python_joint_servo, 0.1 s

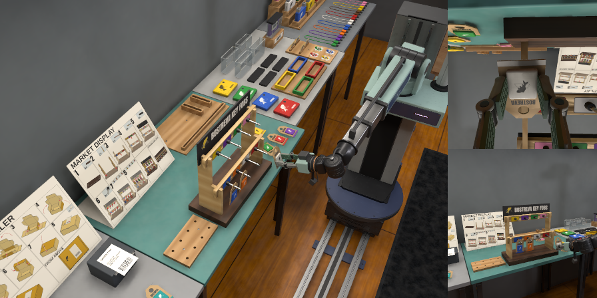R joints 8 78 93 93 -70 -82 -82, 657 -304 895, -7 -93 -36, 100 -7 -3, 35. Torso joints 626. Base. Camera 1893 95 2148, -64 -35 -68, -48 88 0
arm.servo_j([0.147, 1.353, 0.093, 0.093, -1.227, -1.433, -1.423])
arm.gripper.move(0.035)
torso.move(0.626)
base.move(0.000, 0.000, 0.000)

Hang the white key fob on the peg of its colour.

arm.servo_j([0.096, 1.303, 0.132, 0.131, -1.457, -1.502, -1.330])
arm.gripper.move(0.029)
